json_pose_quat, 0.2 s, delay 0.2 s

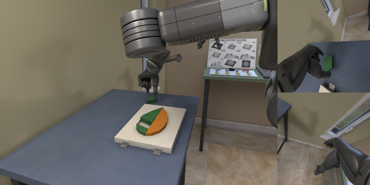R 314 -430 1068, 0 0 -100, 98 -17 0, 96, tips 15 -12 123, 21 106 124, 4 106 125, -13 107 122, -28 104 102. L 473 -9 901, 1 -1 -100, -78 63 -2, 44, tips 15 -6 124, 15 -87 125, 6 -43 74, -10 -41 66, -21 -39 59. Camera 84 748 1201, 49 -81 -33, -86 -51 -3
{"right": {"position": [0.314, -0.430, 1.068], "rotation": [0.001, 0.766, 0.643, 0.001], "gripper": 0.096, "thumb": [0.015, -0.012, 0.123], "index": [0.021, 0.106, 0.124], "middle": [0.004, 0.106, 0.125], "ring": [-0.013, 0.107, 0.122], "little": [-0.028, 0.104, 0.102]}, "left": {"position": [0.473, -0.009, 0.901], "rotation": [0.004, -0.430, 0.903, -0.008], "gripper": 0.044, "thumb": [0.015, -0.006, 0.124], "index": [0.015, -0.087, 0.125], "middle": [0.006, -0.043, 0.074], "ring": [-0.010, -0.041, 0.066], "little": [-0.021, -0.039, 0.059]}}

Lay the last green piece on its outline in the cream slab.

{"left": {"position": [0.473, -0.009, 0.895], "rotation": [0.004, -0.430, 0.903, -0.009], "gripper": 0.040, "thumb": [0.015, -0.012, 0.124], "index": [0.015, -0.082, 0.125], "middle": [0.006, -0.043, 0.073]}}
